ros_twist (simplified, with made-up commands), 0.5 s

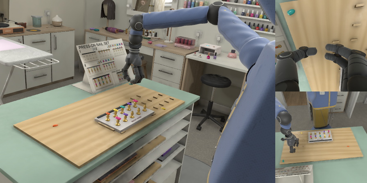R 793 -490 887, 0 2 -100, -95 32 1, 23, tips 0 -23 159, 15 21 160, -15 22 160. Base. Camera 88 861 1443, 41 -83 -37, -88 -47 9

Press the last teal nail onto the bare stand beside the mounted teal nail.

twist: {linear: {x: 0.102, y: -0.196, z: -0.014}, angular: {x: 0.01, y: 0.01, z: -1.52}}
gripper: {position: 0.023}
thumb: {thumb_x: 0.000, thumb_y: 0.000, thumb_z: 0.000}
index: {index_x: 0.000, index_y: 0.000, index_z: 0.000}
middle: {middle_x: 0.000, middle_y: 0.000, middle_z: 0.000}
cmd_vel: {linear: {x: 0.000, y: 0.000}, angular: {z: 0.000}}
